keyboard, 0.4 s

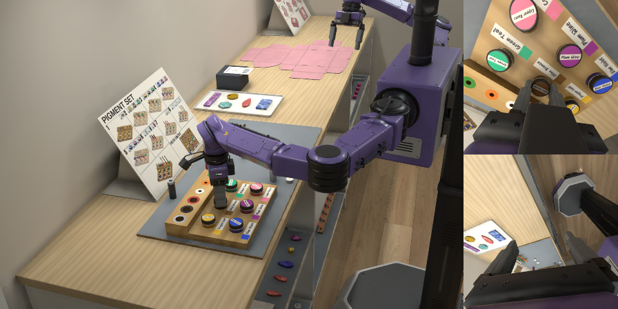R 389 649 1947, -21 92 -33, 84 0 -54, 94. L -85 827 1220, 0 100 0, 13 0 -99, 37. Base. Camera 885, -3 49 87, 100 6 0

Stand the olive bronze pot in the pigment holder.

L> z12
